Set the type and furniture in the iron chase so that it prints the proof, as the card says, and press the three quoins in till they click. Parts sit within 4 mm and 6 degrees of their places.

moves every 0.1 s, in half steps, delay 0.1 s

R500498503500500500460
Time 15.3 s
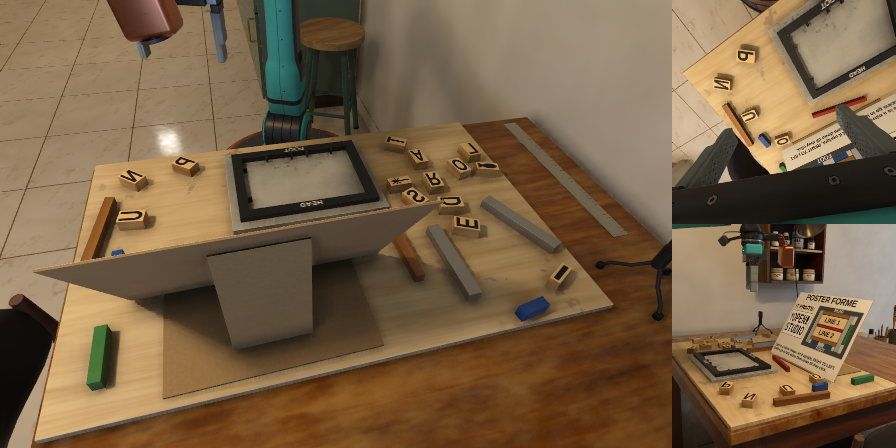C546 R444574410500600500600500494110

R506498502500500500460
R514498501500498500460
R539498495500494500462
R571498489500490500500
R607506481500484500500
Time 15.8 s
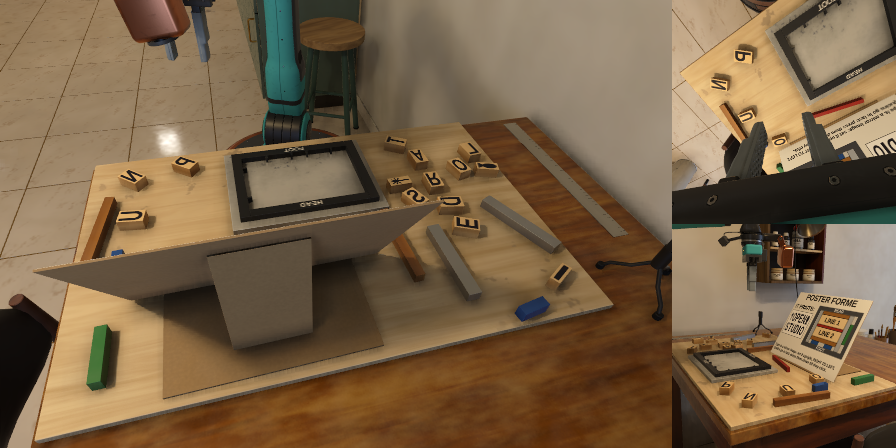C546 R447574409500600500600500495040

R634516476500482500500
R650530471498478499500
R657542469498478499500
R660556466498476499500
R659570463498478499500
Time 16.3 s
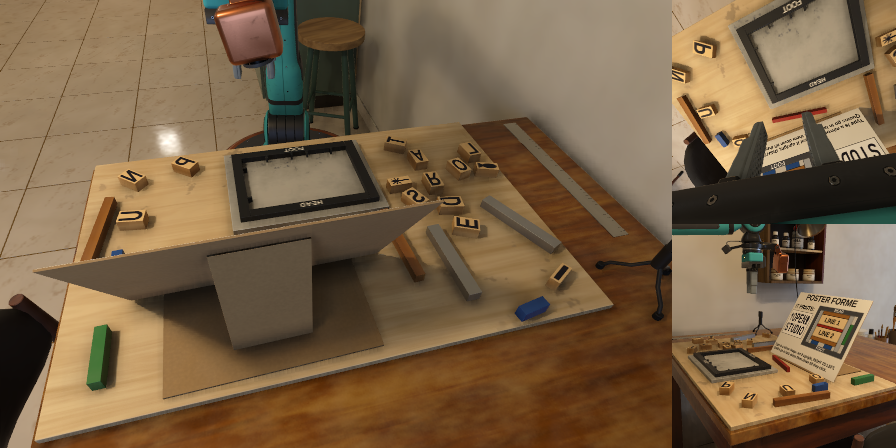C546 R474579404499600500600501509040

R659580460501478498500
R656588458500478497500
R656594453500480497500
R653598451500484497500
R652600445
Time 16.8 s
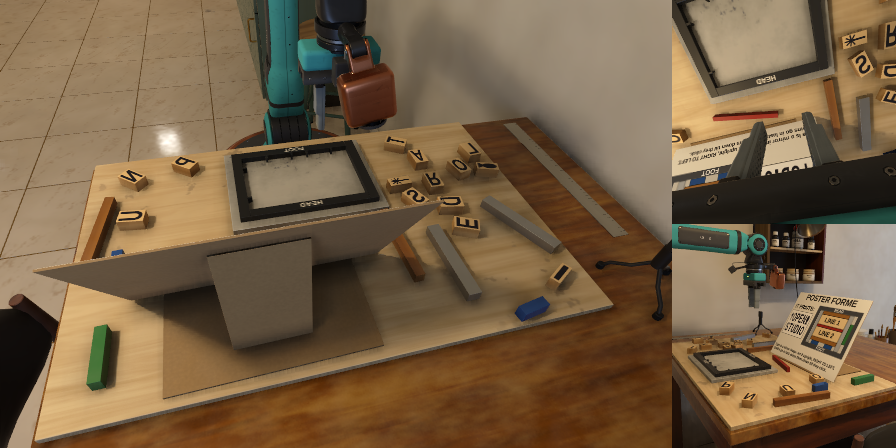C546 R509598395499600500597501525040

R651600441
R648598435498498499500
R645596429
R638590422
R629582417
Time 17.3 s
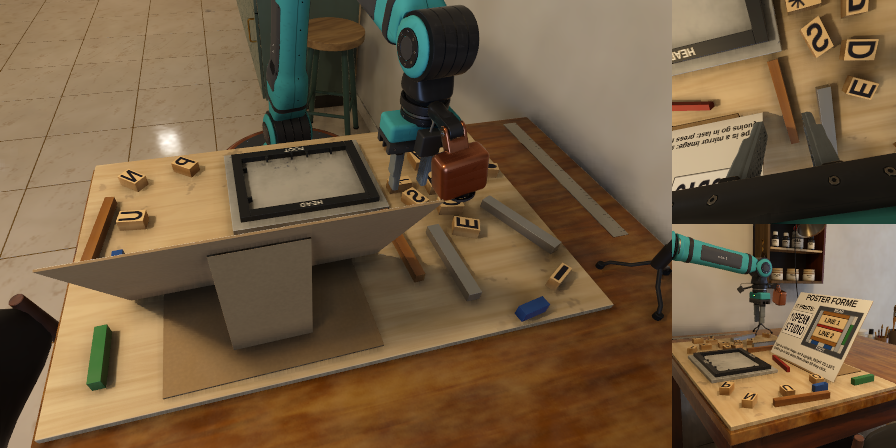C546 R537616383499600500596501528040

R608572421
R583562435
R552548454
R528534473
R510520490
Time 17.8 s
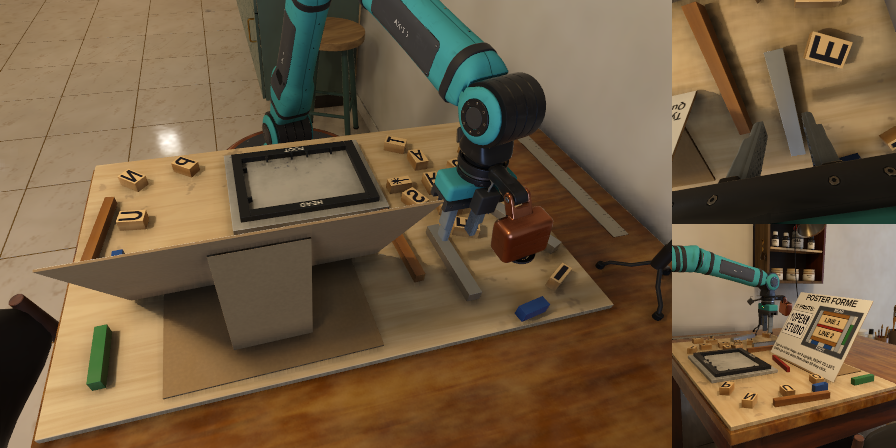C546 R556630370499600500596501528040

hold
hold
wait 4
R496494502
hold
hold
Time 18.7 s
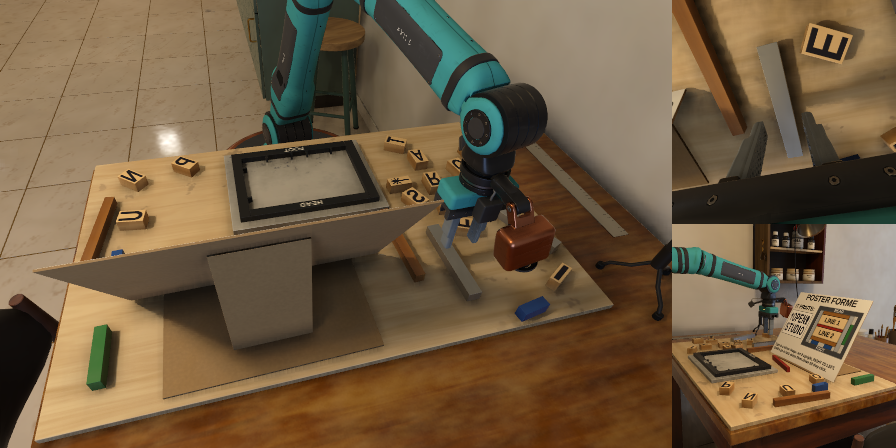C546 R557632369500600500596500527040

hold
R499498502
R499508502
R499520502
R499532502
R499538502
